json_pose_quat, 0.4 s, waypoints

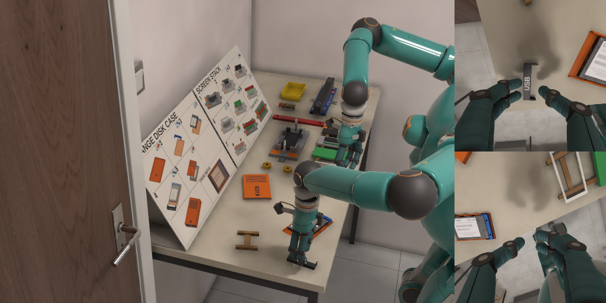R 331 66 118, 0 0 -100, -38 -93 0, 17, tips 0 -18 145, 12 17 147, -12 16 147. L 373 381 40, -1 -1 -100, -13 -99 1, 26, tips 0 22 145, 12 -21 146, -12 -22 146. Base. Camera 163 1484 1010, 30 -80 -52, -94 -35 0
{"right": {"position": [0.331, 0.066, 0.118], "rotation": [0.000, 0.981, -0.193, -0.001], "gripper": 0.017, "thumb": [0.000, -0.018, 0.145], "index": [0.012, 0.017, 0.147], "middle": [-0.012, 0.016, 0.147]}, "left": {"position": [0.373, 0.381, 0.040], "rotation": [0.003, 0.998, -0.066, -0.005], "gripper": 0.026, "thumb": [0.000, 0.022, 0.145], "index": [0.012, -0.021, 0.146], "middle": [-0.012, -0.022, 0.146]}, "base": [0.000, 0.000, 0.000]}

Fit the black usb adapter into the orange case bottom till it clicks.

{"right": {"thumb": [0.000, -0.017, 0.145], "middle": [-0.012, 0.017, 0.147]}, "left": {"position": [0.375, 0.386, 0.023], "rotation": [-0.001, 0.998, -0.061, -0.005], "gripper": 0.028, "thumb": [0.000, 0.023, 0.146], "index": [0.012, -0.022, 0.146]}}
